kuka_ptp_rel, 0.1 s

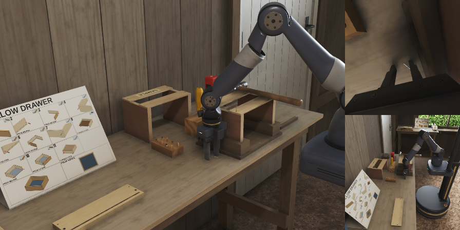R joints -31 53 86 0 41 37, 465 241 12, 0 0 -100, -10 -99 0, 36. Torso joints 513. Base. Camera -401 1343 714, 65 -67 -36, -73 -68 -3

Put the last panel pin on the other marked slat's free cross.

PTP_REL {A1 0.05, A2 -0.03, A3 0.07, A4 0.10, A5 -0.07, A6 -0.15}
GRIP(36.0)
